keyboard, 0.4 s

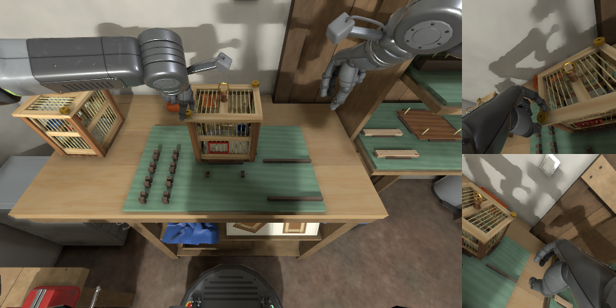R 230 268 377, 0 100 0, 0 0 100, 30, tips 15 24 125, 24 69 125, 6 69 125, -10 40 66, -21 39 60. L -120 339 417, 0 100 4, 26 4 -97, 6, tips -1 -31 124, 30 -60 125, 7 -45 70, -10 -41 62, -21 -41 56. Base. Head 0 50. Camera 1396, 0 79 62, 100 0 0

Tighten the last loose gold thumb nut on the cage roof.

L> z6 thumb 14 -1 -1 index -12 0 -1
